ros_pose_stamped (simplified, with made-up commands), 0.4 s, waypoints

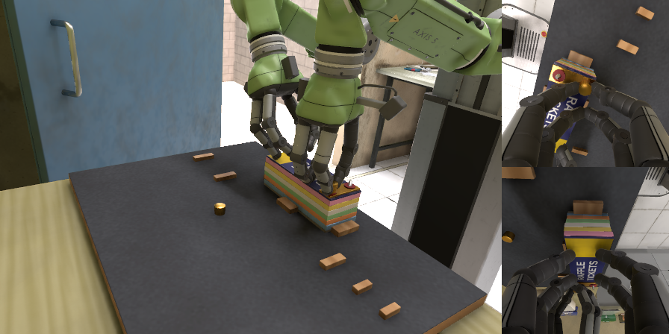R 474 10 999, -3 51 -86, -100 -5 0, 24, tips 18 -20 147, 18 21 146, -18 20 147, -18 -20 147. L 496 109 992, 0 0 -100, 94 35 0, 9, tips 19 12 146, 18 -13 146, -18 -6 146, -18 4 146. Base. Camera 838 465 1235, -48 -76 -43, -86 51 6
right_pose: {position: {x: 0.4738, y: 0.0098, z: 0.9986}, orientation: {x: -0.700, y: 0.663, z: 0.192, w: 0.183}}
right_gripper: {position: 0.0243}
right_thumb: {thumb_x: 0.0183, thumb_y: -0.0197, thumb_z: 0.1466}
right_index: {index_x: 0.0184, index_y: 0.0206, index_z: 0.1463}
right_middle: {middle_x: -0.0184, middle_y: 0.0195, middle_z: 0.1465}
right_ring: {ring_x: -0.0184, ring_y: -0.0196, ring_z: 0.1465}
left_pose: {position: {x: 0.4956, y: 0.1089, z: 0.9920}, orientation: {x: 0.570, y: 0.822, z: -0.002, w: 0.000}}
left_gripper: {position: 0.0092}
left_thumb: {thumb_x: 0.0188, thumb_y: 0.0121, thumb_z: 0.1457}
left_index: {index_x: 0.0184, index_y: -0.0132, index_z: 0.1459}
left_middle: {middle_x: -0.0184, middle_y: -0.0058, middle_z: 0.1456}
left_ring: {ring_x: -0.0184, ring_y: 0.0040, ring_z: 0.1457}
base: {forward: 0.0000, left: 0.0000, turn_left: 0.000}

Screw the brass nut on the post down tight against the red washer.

right_pose: {position: {x: 0.4728, y: 0.0094, z: 0.9929}, orientation: {x: -0.701, y: 0.662, z: 0.193, w: 0.182}}
right_gripper: {position: 0.0299}
right_thumb: {thumb_x: 0.0186, thumb_y: -0.0208, thumb_z: 0.1469}
right_index: {index_x: 0.0184, index_y: 0.0250, index_z: 0.1488}
right_middle: {middle_x: -0.0184, middle_y: 0.0198, middle_z: 0.1470}
right_ring: {ring_x: -0.0184, ring_y: -0.0198, ring_z: 0.1470}
left_pose: {position: {x: 0.4894, y: 0.1082, z: 0.9923}, orientation: {x: 0.710, y: 0.704, z: 0.000, w: 0.000}}
left_gripper: {position: 0.0000}
left_thumb: {thumb_x: 0.0184, thumb_y: -0.0080, thumb_z: 0.1352}
left_index: {index_x: 0.0184, index_y: 0.0169, index_z: 0.1293}
left_middle: {middle_x: -0.0184, middle_y: 0.0229, middle_z: 0.1272}
left_ring: {ring_x: -0.0184, ring_y: -0.0254, ring_z: 0.1262}
base: {forward: 0.0001, left: 0.0001, turn_left: 0.000}
